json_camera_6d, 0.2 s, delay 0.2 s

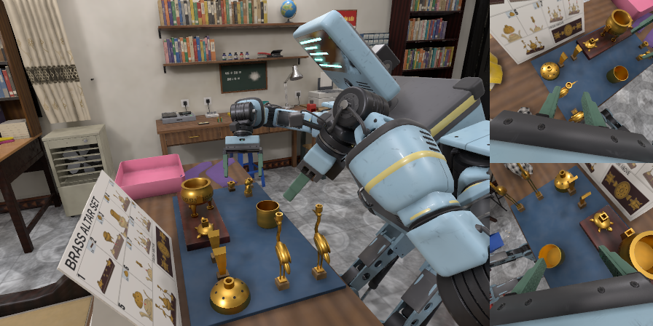R -6 33 937, 1 98 -20, -100 3 7, 100. L 104 56 610, -46 71 54, 47 -32 82, 40. Base. Camera 533, -5 -94 -34
{"right": {"position": [-0.006, 0.033, 0.937], "rotation": [-0.076, -0.201, -0.977, -0.997, 0.025, 0.072], "gripper": 0.100}, "left": {"position": [0.104, 0.056, 0.610], "rotation": [-0.756, -0.629, 0.181, 0.466, -0.323, 0.823], "gripper": 0.040}, "base": [0.000, 0.000, 0.000]}

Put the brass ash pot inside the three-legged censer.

{"right": {"position": [0.065, 0.082, 0.937], "rotation": [0.199, -0.224, -0.954, -0.962, 0.140, -0.233], "gripper": 0.100}, "left": {"position": [0.104, 0.056, 0.610], "rotation": [-0.756, -0.629, 0.181, 0.466, -0.323, 0.824], "gripper": 0.040}, "base": [0.000, 0.000, 0.000]}
